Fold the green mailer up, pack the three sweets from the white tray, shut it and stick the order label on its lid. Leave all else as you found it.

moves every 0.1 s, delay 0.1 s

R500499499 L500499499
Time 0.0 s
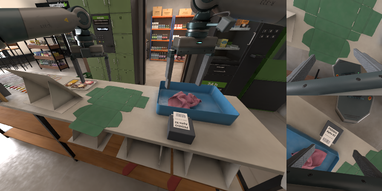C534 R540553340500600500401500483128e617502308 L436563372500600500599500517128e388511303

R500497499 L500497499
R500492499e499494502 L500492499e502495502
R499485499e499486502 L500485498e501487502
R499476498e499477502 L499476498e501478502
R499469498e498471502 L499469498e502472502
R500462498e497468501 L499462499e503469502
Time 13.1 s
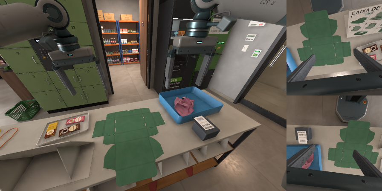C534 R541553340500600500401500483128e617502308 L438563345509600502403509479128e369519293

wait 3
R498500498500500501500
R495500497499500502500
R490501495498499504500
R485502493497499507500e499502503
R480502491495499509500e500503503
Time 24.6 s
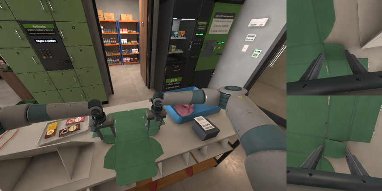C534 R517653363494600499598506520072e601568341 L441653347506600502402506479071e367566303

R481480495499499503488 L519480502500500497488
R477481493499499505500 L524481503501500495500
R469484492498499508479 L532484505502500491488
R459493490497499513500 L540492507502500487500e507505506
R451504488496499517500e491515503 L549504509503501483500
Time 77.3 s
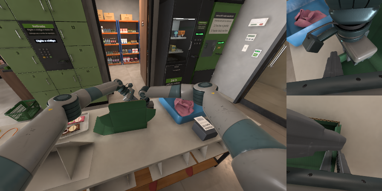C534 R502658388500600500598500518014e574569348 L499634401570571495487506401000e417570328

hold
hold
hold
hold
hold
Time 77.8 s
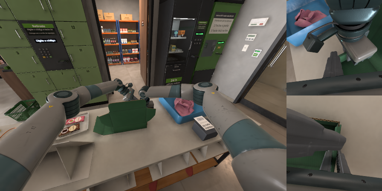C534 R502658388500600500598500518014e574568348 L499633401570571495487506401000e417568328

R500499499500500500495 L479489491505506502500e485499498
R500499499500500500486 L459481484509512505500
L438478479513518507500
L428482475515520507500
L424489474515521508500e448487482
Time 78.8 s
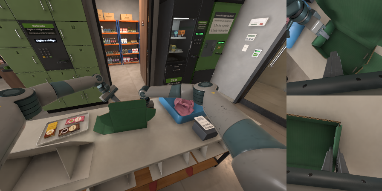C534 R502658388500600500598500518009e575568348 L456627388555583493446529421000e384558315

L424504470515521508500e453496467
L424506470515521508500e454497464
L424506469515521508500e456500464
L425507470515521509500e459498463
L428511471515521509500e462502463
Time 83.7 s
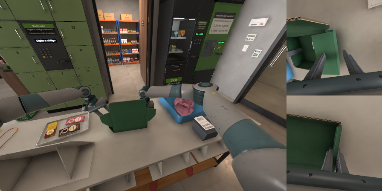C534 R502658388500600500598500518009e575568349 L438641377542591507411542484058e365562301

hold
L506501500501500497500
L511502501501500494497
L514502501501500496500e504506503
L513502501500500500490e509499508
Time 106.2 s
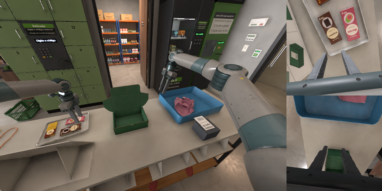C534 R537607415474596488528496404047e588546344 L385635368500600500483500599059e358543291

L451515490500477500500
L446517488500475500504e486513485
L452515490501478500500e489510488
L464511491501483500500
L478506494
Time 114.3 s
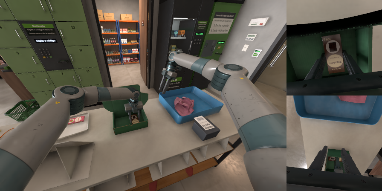C534 R536607415474596488528496404047e588546344 L482659385500600500596500528066e423563329

hold
hold
L500486498
L500464498
L498444498500500500504e495467498
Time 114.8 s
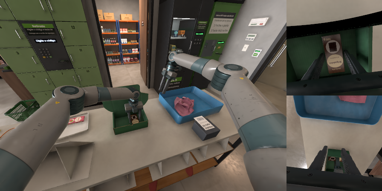C534 R536607415474596488528496404047e588546344 L482656385500600500596500528066e423562329

L494433496500498500500e490460496
L483439491500494500500e480461493
L466455483500487500500e465469490
L449473477500481500500e449475484
L436486472499476500500e440482480
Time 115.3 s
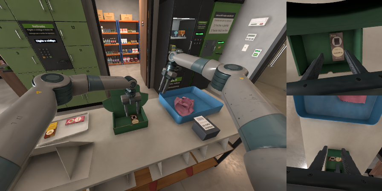C534 R536607415473596488528496404047e588546344 L474636382500600501593500537070e412547326

L430493469499473500500e435486475
L428496467499472499500e435489472
L427498466499472500500
L427498466499472500500
L427498468499472500500
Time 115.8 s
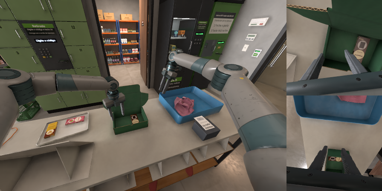C534 R536607415474596488528496404047e588546344 L448634371500600501574500567070e388541315

L426498473499471500500e445497463
L426498481500471500503e451498464
L425499490500471500500e459501468
L425499500500472500500e466504472
L424499509500472500500e473506477
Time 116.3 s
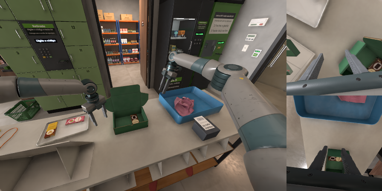C534 R537607415474596488528496404047e588546344 L420634365500600500544499590073e369540301

L424499516499472500500e480509483
L424500520500472501500e486510489
L425502522500471501500e491512494
L425504524500471501500e496514500
L427508527500471501500e502516505
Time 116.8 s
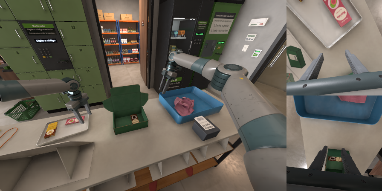C534 R537607415474596488528496404047e589546344 L392635372500600500508500600073e362544295

L428512529500472501500
L430515530501472501500
L432516531501473501500
L444514526501477501500
L463509517501485501500
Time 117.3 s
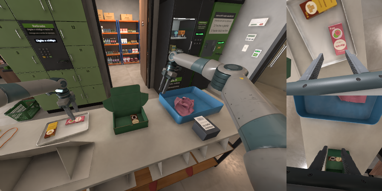C534 R537607415474596488528496404047e589546344 L364641384501600499470501595073e366552300

hold
hold
hold
L501499499
hold
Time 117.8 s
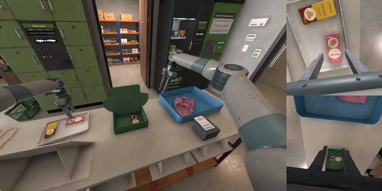C534 R537607415474596488528496404047e589546344 L361641386500600500466500594073e367555302

hold
hold
L502499499
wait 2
L501517498500501500497
L499534497e507522507
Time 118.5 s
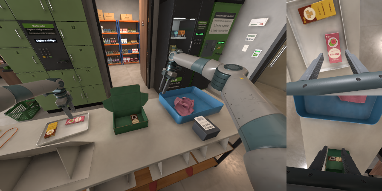C534 R537607415474596488528496404047e589546344 L362642386500600500466500594071e367555302

L498545497500502500500e509528509
L498544497
L499532498
L500521498
L501511498
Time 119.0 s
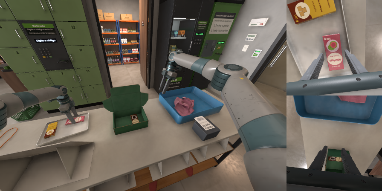C534 R537607415474596488528496404047e589546344 L361656386500600500468500595070e369563304

hold
L501501499
hold
hold
L501498499500500500478
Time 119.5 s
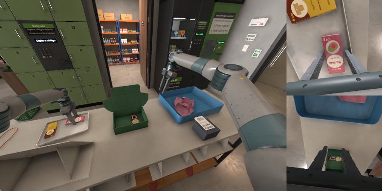C534 R537607415474596488528496404047e589546344 L361659386500600500468500595070e369564304

hold
hold
hold
L501495498
L501475498500501500500
L502453498500502500490
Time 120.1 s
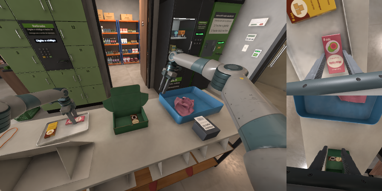C534 R537607415474596488528496404047e589546344 L361656386500600500468500595055e369563304

L507439495500505500500e494467493
L516439490500509500500e492463490
L531451483500516500500e490465487
L545465477500523500500e489470485
L558478471499529500500
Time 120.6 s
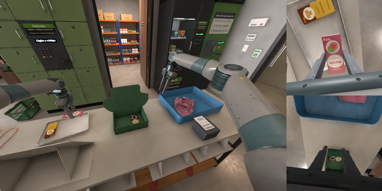C534 R537607415474596488528496404047e589546344 L370637382499600501485499599055e364550299

L566486468499532500500
L571492468499534500500
L574495469499535499500e503490501
L576497471499535499500e508491506
L577497473499535499500e513491511
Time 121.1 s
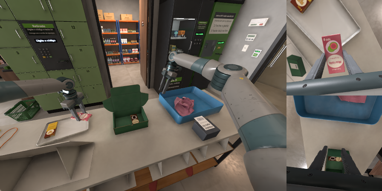C534 R537607415474596488528496404047e589546344 L396634371499600500529500596055e362543295

L578499475499535499500e518495517
L578499478499535499500e523495521
L577499485500534499500
L576499492500533500500
L574499503500532500500
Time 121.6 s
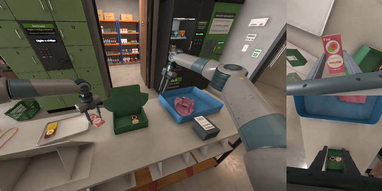C534 R537607415474596488528496404047e588546344 L425634365500600500567500574055e370541302

L573500513500531500500
L573500523500530499500e557508541
L572501530500530499500
L572500534500529499500
L568501533501528500500
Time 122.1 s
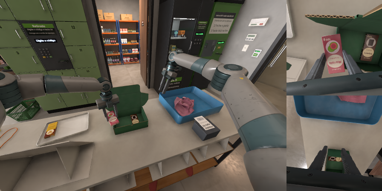C534 R536607415474596488528496404047e588546344 L452635374500600499591500542055e390543316

L552500524501521500500
L532500515501513500500
L515499506
hold
hold
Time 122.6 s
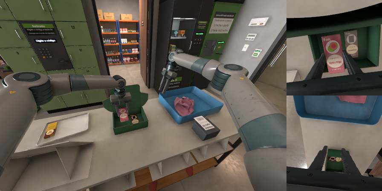C534 R536607415474596488528496404047e588546344 L463635379500600500596500528055e402546322

hold
hold
hold
hold
L498498498
L497498498
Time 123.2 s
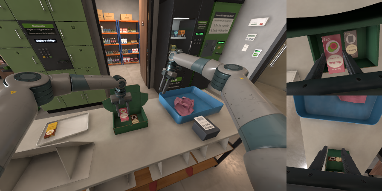C534 R536607415474596488528496404047e588546344 L463635379500600500596500528055e402546323

hold
hold
hold
hold
L500522498e504513503
L500544498e506525505
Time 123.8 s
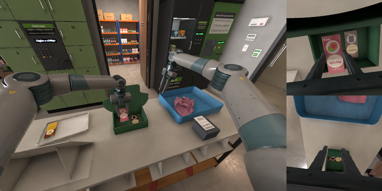C534 R536607415474596488528496404047e588546344 L462636379500600500596500528055e402547322

L500560497500501500500e508537507
L500560498e508537506
L500548498
L500535498
L500520498
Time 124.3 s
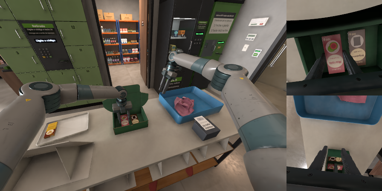C534 R536607415474596488528496404047e588546344 L463657379500600499596500527055e404558324

hold
hold
L499500499
hold
hold
L499500499500500500511
